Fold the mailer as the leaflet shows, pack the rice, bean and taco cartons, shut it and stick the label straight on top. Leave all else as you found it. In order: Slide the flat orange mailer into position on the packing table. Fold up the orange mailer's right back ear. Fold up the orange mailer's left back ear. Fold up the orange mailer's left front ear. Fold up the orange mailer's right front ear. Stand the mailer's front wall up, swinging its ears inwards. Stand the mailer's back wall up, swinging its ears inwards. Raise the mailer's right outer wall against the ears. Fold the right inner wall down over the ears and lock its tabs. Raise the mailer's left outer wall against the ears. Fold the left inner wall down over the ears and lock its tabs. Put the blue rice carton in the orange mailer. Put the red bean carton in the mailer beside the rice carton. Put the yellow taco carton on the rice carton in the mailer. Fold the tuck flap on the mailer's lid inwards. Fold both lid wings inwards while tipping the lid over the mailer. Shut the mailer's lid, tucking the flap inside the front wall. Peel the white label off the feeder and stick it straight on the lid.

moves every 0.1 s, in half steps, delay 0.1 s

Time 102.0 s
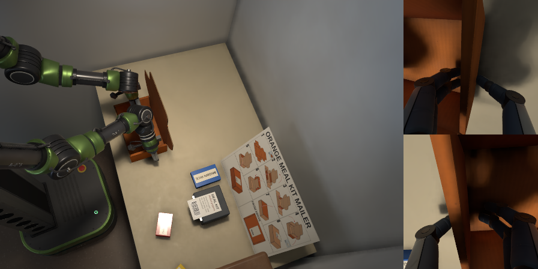C566 R476827368506600503460499592032t500478645i512534644m488520646e414732326 L454825420514597483465521591023t500517643i512477646m488477646e374734404

Rt500493500i500494503m500509501 Lt500494498m500511498
Ri500492503m500510501 Lt500493497i500511497m500511497
Ri500491503m500510501 Lt500492497m500512497
Ri500491503m500507501 Lt500494498i500508498m500508498
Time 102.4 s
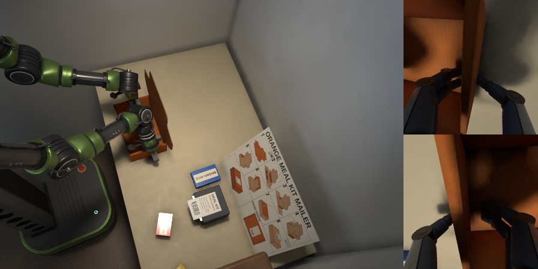C566 R475827368505600504460499592041t500472645i512532645m488529646e414732326 L454825420514597483465521591022t500517643i512478646m488478646e374734404

Ri500491503m500503501 L496508500t500499500i500502500m500502500
Ri500491503m500498500 L496508498504500502500t500501500i500500501m500500501
L498508495i500501500m500501500
Ri500491502m500497500 L500506496504500502500t500499501i500505499m500505499
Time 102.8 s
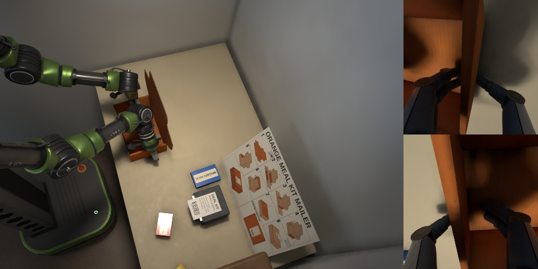C566 R475827369505600504460498592041t500471645i512529647m488530647e414732326 L454826420514598484465520592025t500518643i512476647m488476647e374734404

Rm500498500 Lt500486495i500515495m500515495
L500502500t500475488i500523491m500523491
L499502502500500500500t500473485i500525490m500525490
Ri500491501
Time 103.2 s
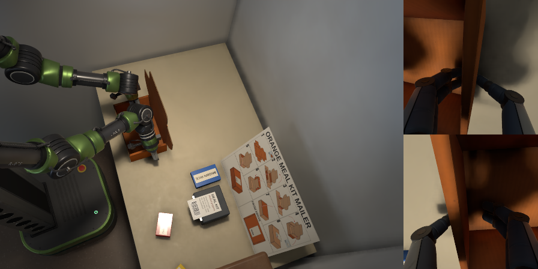C566 R475826369505600504460498592040t500471645i512529647m488528647e414732326 L454826420514598484465520592018t500515642i512480645m488480645e374734404

Ri500491500 L499500502498500499500i500522492
Lt500475487m500518493
Li500513496m500513496
hold
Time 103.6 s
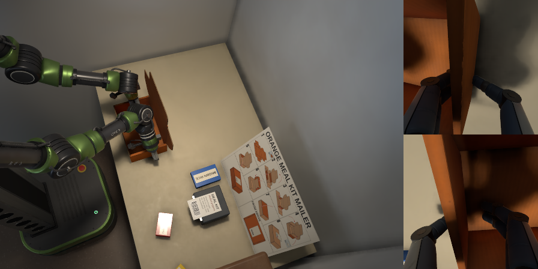C566 R475827369505600504460498592039t500471645i512526646m488528647e414732326 L454826421514598483465521591004t500509640i512488643m488488643e374734404

Ri500494501 Lt500479488i500515494m500516494
Ri500495501
hold
Ri500496502 L499496497t500484492i500511496m500512496
L497496497t500495498i500503499m500504499
Ri500497502 L491492496t500501500i500499500m500499500
